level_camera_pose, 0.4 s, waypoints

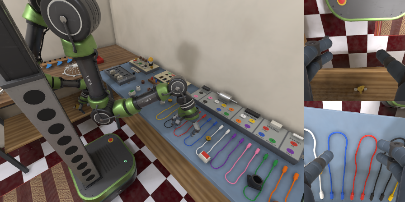R 153 537 417, -2 100 2, -77 -3 63, 68, tips 0 -43 145, 12 43 146, -12 43 146. L -505 788 801, 0 100 0, -84 0 -54, 69, tips 0 44 145, 12 -42 147, -12 -42 147. Base. Camera 1413, 0 65 76, 100 0 0
R538634354498600502423497563068t500500500i500500500m500500500 L374697450500600500416500446069t500500500i500500500m500500500 B500500500

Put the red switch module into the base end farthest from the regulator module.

R559636327499600502436498577069 L374697450500600500416500446070t500501500
